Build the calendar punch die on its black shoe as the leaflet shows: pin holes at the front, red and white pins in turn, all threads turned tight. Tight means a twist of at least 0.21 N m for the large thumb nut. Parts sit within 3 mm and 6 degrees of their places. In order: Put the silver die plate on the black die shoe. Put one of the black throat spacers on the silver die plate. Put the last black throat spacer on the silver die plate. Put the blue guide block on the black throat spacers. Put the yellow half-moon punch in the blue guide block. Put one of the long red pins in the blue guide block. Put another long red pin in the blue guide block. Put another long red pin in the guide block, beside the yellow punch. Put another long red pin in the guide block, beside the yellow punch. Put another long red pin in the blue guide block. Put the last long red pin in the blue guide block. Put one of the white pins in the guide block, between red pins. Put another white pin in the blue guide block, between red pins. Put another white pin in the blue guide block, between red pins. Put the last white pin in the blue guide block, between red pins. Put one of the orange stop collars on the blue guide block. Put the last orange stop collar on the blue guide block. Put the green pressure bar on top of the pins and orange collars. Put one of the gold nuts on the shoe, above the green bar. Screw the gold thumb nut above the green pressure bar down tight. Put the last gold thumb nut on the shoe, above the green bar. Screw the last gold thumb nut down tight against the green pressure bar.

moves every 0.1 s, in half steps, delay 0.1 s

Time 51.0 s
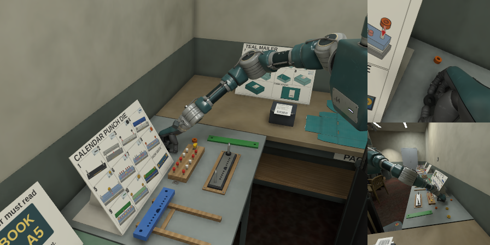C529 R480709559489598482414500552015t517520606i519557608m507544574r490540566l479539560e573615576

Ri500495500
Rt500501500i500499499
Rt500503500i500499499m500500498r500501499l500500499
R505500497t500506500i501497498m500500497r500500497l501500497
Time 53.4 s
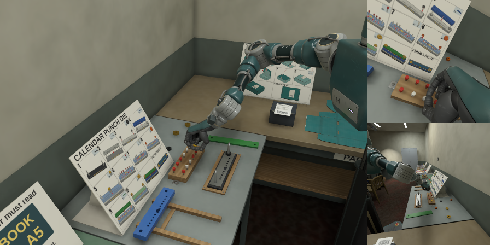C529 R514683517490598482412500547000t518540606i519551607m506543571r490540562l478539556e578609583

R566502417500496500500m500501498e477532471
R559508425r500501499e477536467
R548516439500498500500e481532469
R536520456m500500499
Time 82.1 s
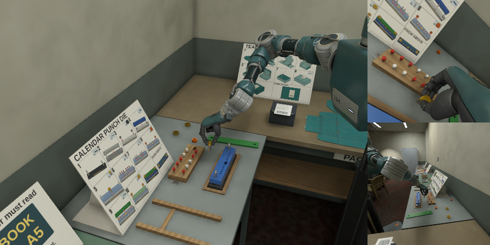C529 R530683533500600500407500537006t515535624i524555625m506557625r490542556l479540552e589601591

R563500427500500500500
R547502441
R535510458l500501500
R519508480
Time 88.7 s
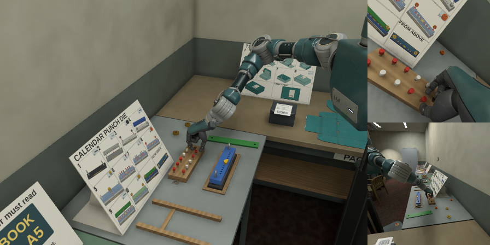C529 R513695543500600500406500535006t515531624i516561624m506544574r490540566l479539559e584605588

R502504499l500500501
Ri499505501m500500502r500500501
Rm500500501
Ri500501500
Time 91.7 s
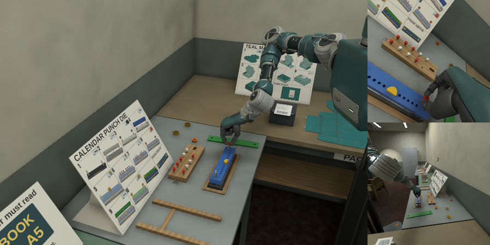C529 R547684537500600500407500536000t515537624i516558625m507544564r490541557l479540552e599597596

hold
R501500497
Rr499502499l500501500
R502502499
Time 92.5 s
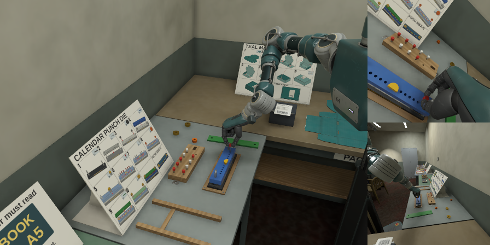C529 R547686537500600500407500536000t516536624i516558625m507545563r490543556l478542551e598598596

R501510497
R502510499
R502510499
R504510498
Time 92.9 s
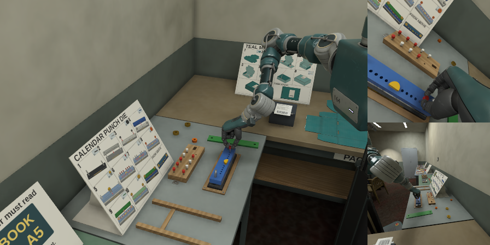C529 R547688537500600500407500536000t516536624i516558625m507545563r490543556l478542551e598599595

R504512498
R503512496
R503510496
R501510497
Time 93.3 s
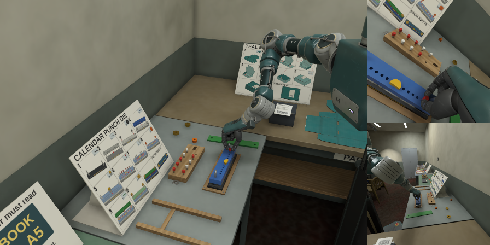C529 R547691537500600500407500536000t516536624i516558625m507545563r490543556l478542551e597601595

R502510499
R504508498e496496500
hold
hold
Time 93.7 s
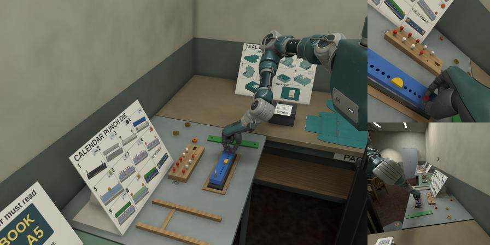C529 R547693537500600500407500536000t516536624i516558625m507545563r490543556l478542551e596601594

hold
R502498499t501505498i501495498
Rt500501500i500499500
R501496497t500499500i500501500
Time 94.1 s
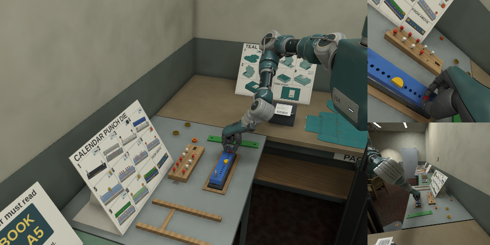C529 R547693537500600500407500536001t516536624i516558625m507545563r490543556l478542551e596601594

R499494498t500498500i500502500
R490480498t500498500i500502500
R474468497t500497500i499503500
R440476496t500497500i499503500
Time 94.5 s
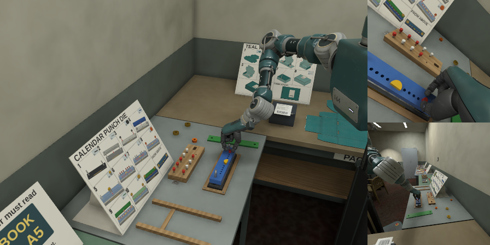C529 R545689537500600500407500536005t515533624i516561625m507545562r490543556l478542551e596600594

R412492494t500497500m500499503r500499502l500499502
R396502493i500502500m500499504r500499504l501498503
R394504492m500499508r501497505l501498506e448512474
R396508493t500499500r500499506l500500504
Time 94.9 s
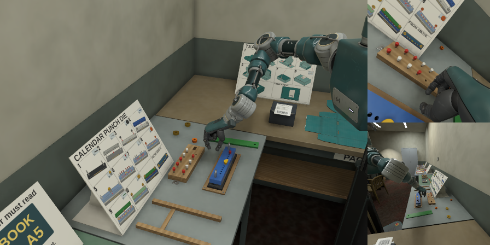C529 R524689536500600500407500536009t515530624i515564625m507544567r490541560l479540555e586602590

R405514493l500500503
R439528494m499500502r500501503l500500502
R474538497m499500502r500500502
R495530498m500500502
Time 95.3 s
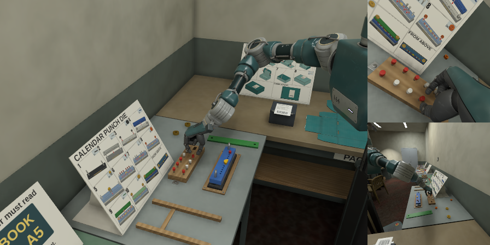C529 R509695535500600500407501536009t515529624i516564625m506543572r490541565l478540558e578607584

Rm500500502r500499501l501500501
Rm500500502
Rr500500501l500499501
Rt500503500i500497500
Rt500505500i500495500
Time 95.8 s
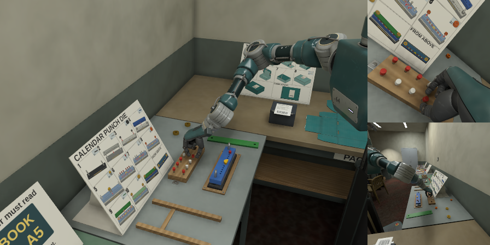C529 R509696535500600500407500536009t515529624i516564625m506543574r490540566l479539559e578608583

R504500500i500495500
Rt500504500i501495500
Rt500504500i501495500l501500500
Rt500502500i500498500
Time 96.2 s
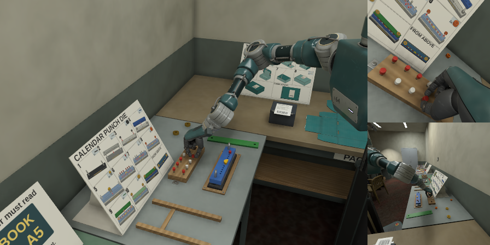C529 R509696535500600500407500536002t515534624i516559626m506543574r490540566l478539560e578608583

Rt500504498i500496498m500500499r500500499
Rt501508497i501491497m500500497r500500497l500500498
Rt501511496i502489496l501500497
Rm500500497r500500497
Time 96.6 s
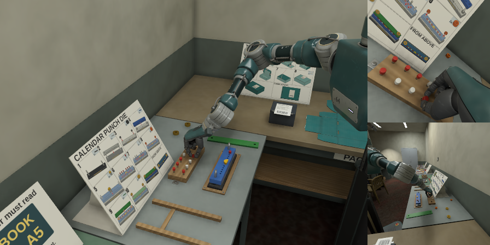C529 R509696535500600500407500536000t515535624i516557625m506544572r490540564l479539558e578608584

Rt501511497i502489496m500500497r500500497l501501497
Rm500500497r500500497
R501496497m500500497r500500497l500500498
R501480497m500500497r500500497l500500498
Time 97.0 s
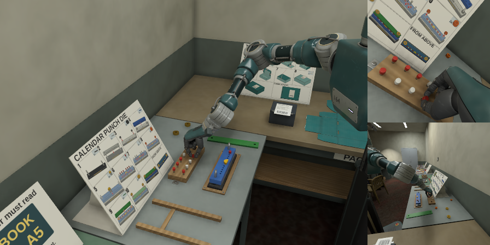C529 R509696535500600500407500536000t515536624i516557625m506544569r490540561l479540555e578608583

R504460498
R510442497m500500497r500501497l500501498
R521436497e516468519
R550454493m500500497l500501498e523472520
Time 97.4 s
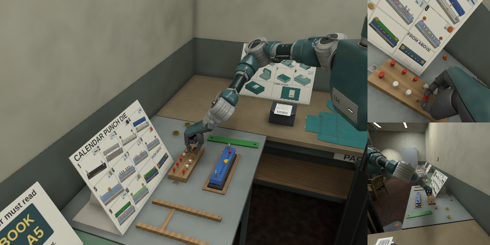C529 R510687535500600500407500536000t515536624i516557625m506544565r490541558l479540553e581603586

R578476491
R595492489m500501498r499501499l500501499
R599498488
R596500487
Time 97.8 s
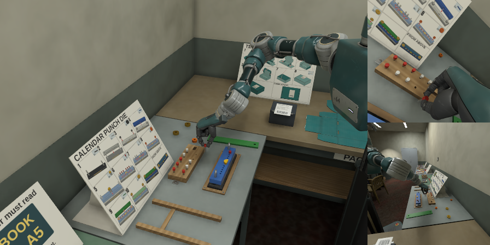C529 R527683533500600500407500536000t515536624i516557625m506545563r490541556l478541551e588600591

R588500488r500502499
R569506491
R548512494
R527510496
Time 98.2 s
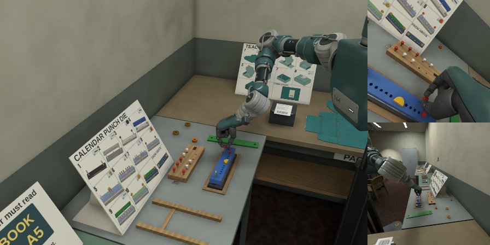C529 R543684531500600500407500536000t515536624i516557625m506545563r490543555l478542551e593601593

hold
hold
hold
hold
R500500500
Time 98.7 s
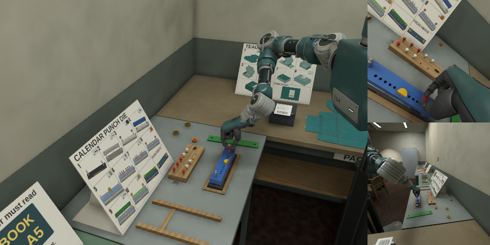C529 R545685531500600500407500536000t515536624i516557625m506545563r490543555l478542551e593601593

R500504500
R502508499
R503510496
R503510496
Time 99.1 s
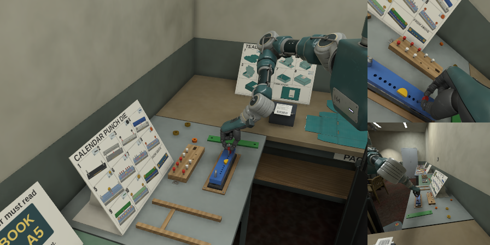C529 R545686531500600500407500536000t515536624i516557625m506545563r490543555l478542551e593602593

R501510497
R502510499
R502510499
R504512498
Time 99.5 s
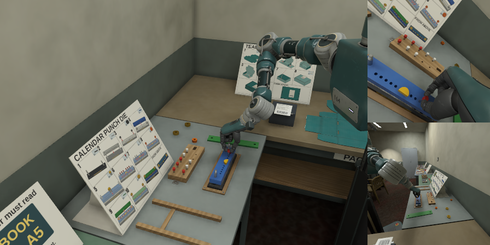C529 R545689531500600500407500536000t515536624i516557625m506545563r490543555l478542551e592603592

R503512496
R503510496e495500498
R502510499e495498498
R502510499
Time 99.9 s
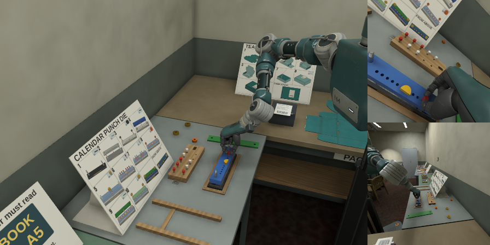C529 R545691531500600500407500536000t515536624i516557625m506545563r490543555l478542551e591604592

R502510499
R503508496
hold
hold
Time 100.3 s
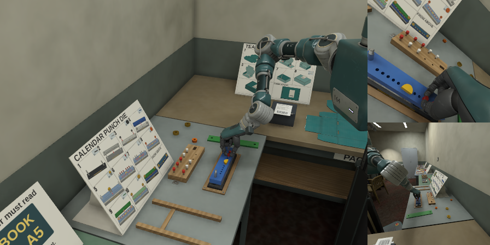C529 R545693531500600500407500536000t515536624i516557625m506545563r490543555l478542551e591605591

R502498499t502510497i501490497
Rt501505499i501495499
R502496499t500499500i501500500
Ri500501500
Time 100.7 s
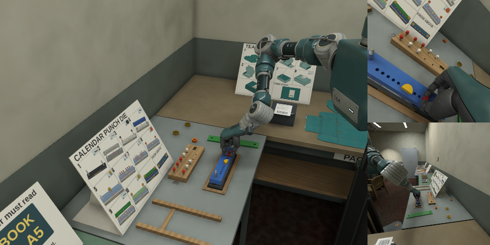C529 R545693531500600500407500536001t516535624i517558626m506545562r490543555l478542551e591604591

R499494498t500498500i500501500
R490480498t500498500i499502500
R475468499t500497500i499503500
R445476498t500496500i499505500m500500502r500499502l500499501
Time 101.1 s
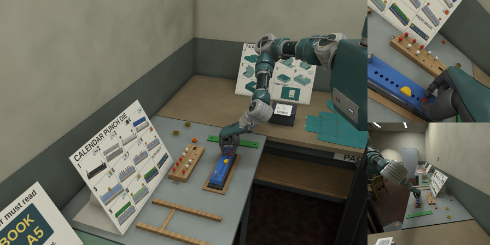C529 R542689531500600500407500536005t515532624i516560626m506545562r490543555l478542551e591603592

R416492496t500497500m500499507r500498506l501498505
R400500495t500499500m500499505r500498504l500499504
R395500495m500499507r500497504l500499503e452502474
R395500495m500500505r500499505l501498503
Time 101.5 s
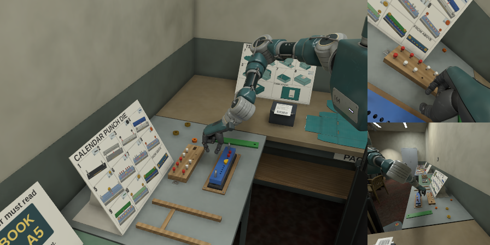C529 R522689531500600500407500536009t515529624i516564626m506544569r490540561l478540555e582604587

R396502497m500500505
R401508497r500501503l501499502
R408514498r500500502l500500501
R438528497l500501501
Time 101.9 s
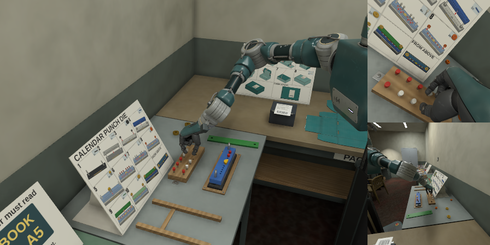C529 R501690530501600500407501536009t515529624i516564626m507543574r490540565l479538558e573607580

R472538498r500500501
R496528497l500501501
R504510498
hold
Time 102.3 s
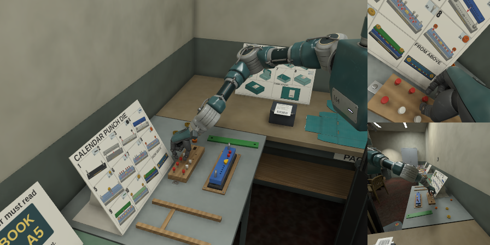C529 R497696530500600500407500536009t515529624i516564626m507543574r490540566l479539559e570610577

hold
R502500499t500503500i500495500
Rt500505500i501493500
Rt500505500i501493500
Rt500505500i501493500
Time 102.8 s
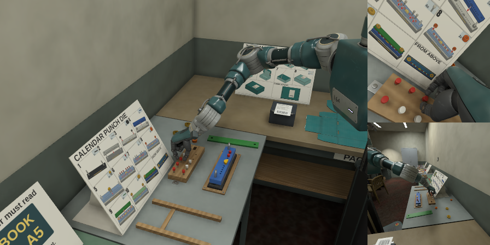C529 R497696530500600500407500536003t515533625i516559626m507543574r490540566l479539559e570610577

Rt500501500i500496500
R504496498t500505498i501493497r500500499
R504476498t501509497i502489496m500500497r500500497l500500498e498484505
R505452497t501513496i502488495l501500497e502472513
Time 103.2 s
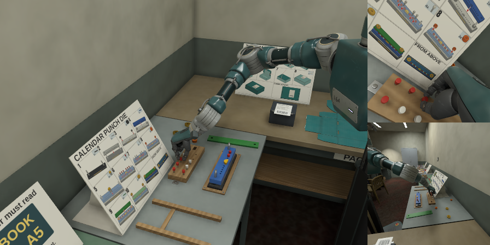C529 R497696530500600500407500536001t515534625i516556626m507544574r490540566l478539559e570609577

R521436497m500500497r500500497
R542438495t501513496i502487495m500500497r500500497l501501497
R573458491m500500497r500500497
R600484487m500500497r500500497l500500498
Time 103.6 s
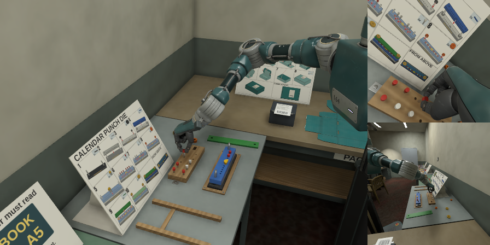C529 R503683529499600500407500536000t515534624i517555626m507544569r490540562l479540555e575603583

R616500486m500500497r500500497l500500498
R616500486e539492525
R613500485m500500497r500501498l500501498
R607500486
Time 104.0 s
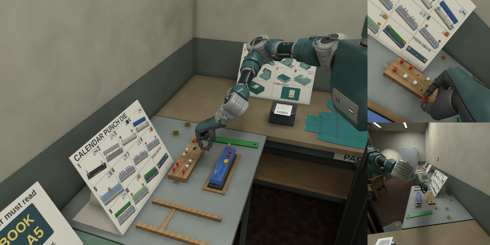C529 R526683527499600500407499536000t515535624i517555626m507544566r490540559l479540553e583603588

R588506488
R561512493t502512496m500501498r499501499l500501499
R531510496
R512504497
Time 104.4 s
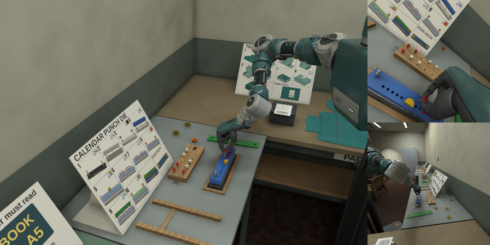C529 R542684525500600500407500536000t515535624i517555626m507544563r490541557l478541551e587604590

Rr500501499
hold
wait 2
R500502500
R500506500
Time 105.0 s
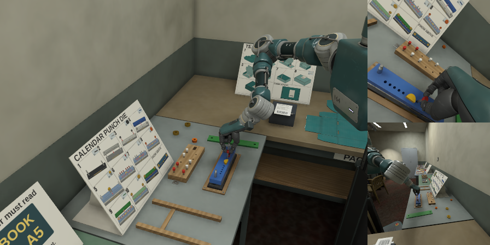C529 R543685525500600500407500536001t515535624i517555626m507545563r490542556l478542551e587604590

R502510499
R502510499
R502510499
R501510497
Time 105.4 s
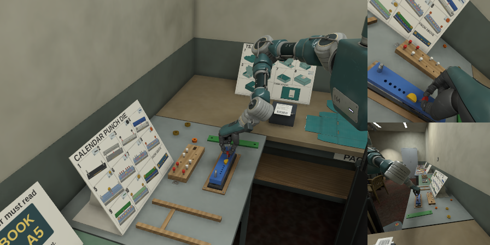C529 R543687525500600500407500536001t515535624i517555626m507545563r490542556l478542551e587605589

R501510497t503512496r500501499
R502510499
R504512498
R503512496
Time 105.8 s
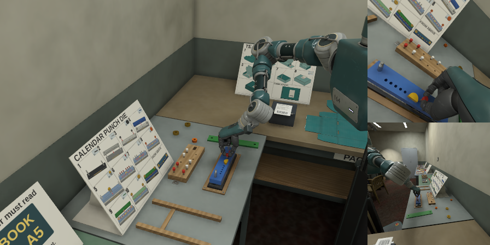C529 R542689526500600500407500536001t516535624i517555626m507545563r490543556l478542551e587606589

R501510497
R501510497
R502510499
R502510499e496498500
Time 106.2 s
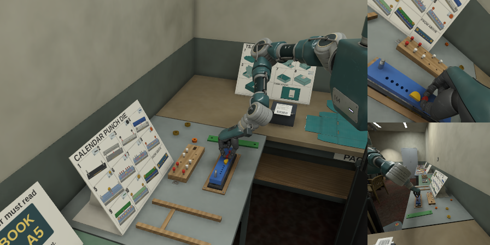C529 R542692525500600500407500536001t516535624i517556626m507545563r490543556l478542551e586608588

hold
R501500497
hold
hold
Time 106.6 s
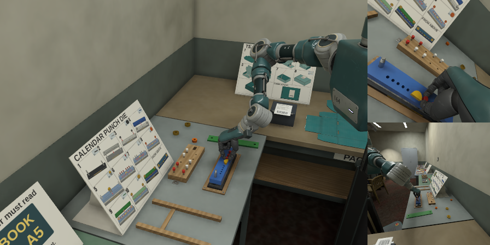C529 R542693525500600500407500536001t516534624i517555626m507545563r490543556l478542551e585608588

hold
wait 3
Rt501508498i500492497
R502498499t500502500i500498500
R502496499t500499500i500501500
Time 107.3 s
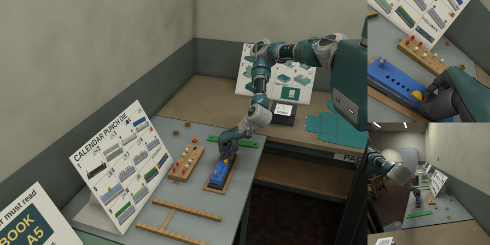C529 R542693525500600500407500536001t516534624i516556626m507545563r490543556l478542551e585608588

R499494498t500499500i501501500
R489480496t500498499i500501499
R474468497t500498500i500502500
R444474494t500495500i499508500m500500502r500499502l500499501
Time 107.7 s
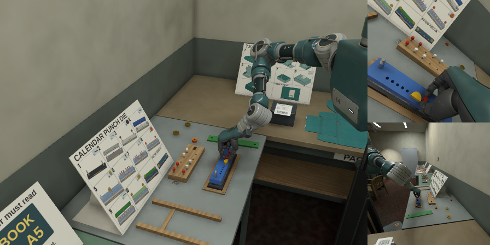C529 R541690525500600500407500536004t516531624i517557626m507545563r490543556l478542551e585606588

R416492492i499507500m500497504r500497503l500499503
R397500490t500499500m500499507r500498506l500499503
R393502490t499501500m500500504r500499504l501499505e455502471
R395502491m500500503l500500503e453502467
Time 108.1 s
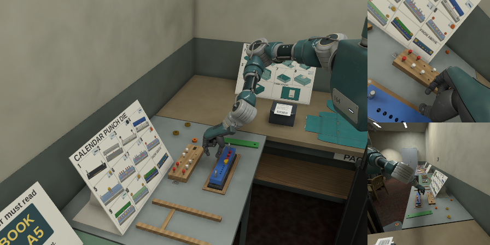C529 R522688524500600500407500536010t516528624i516565626m507543568r490540560l478540554e577607583

R397502490m500500502r500500502l500500503e454504465
R400506491r500500502e454506460
R407512492m500500502r500500502
R439528494m500500502r500500502l501500501
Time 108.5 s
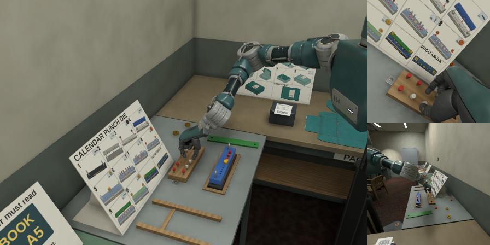C529 R500690522501600500407501536010t515529624i516565626m507543570r490540563l478540558e567608574

R473540495m500500502r500500502
R495530498m499500502r500500502
Rm499500502l500499501
Rm500501502
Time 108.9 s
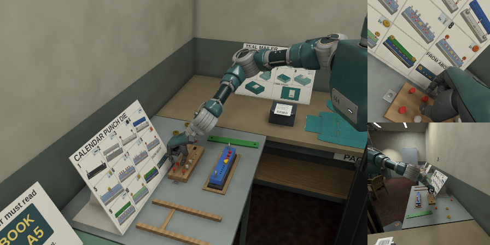C529 R493696521500600500407500536010t515529624i516565626m506543573r490540565l479540558e565612571

hold
Rt500503500i500496500
R504500498t500505500i500493500
Rt500505500i500493500
